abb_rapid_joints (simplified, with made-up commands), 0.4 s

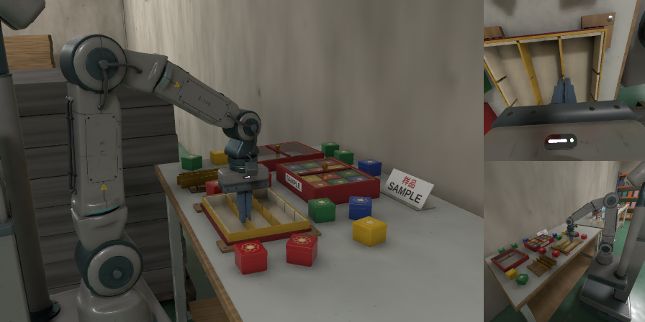R joints -1 -3 6 126 0 57 -73, 391 38 30, 0 0 -100, -98 19 0, 2. Torso joints 278. Base. Camera -89 -847 453, 46 85 -27, 88 -48 -3
MoveAbsJ [-0.6,-3.2,5.8,125.6,0.3,57.3,-72.8], v10, fine, tool0;
g_MoveTo 1.9;
Set_torso [277.7];
Set_base [0.0,0.0,0.0];

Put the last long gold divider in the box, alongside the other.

MoveAbsJ [-0.6,-3.1,5.9,125.9,0.3,56.9,-72.7], v10, fine, tool0;
g_MoveTo 12.9;
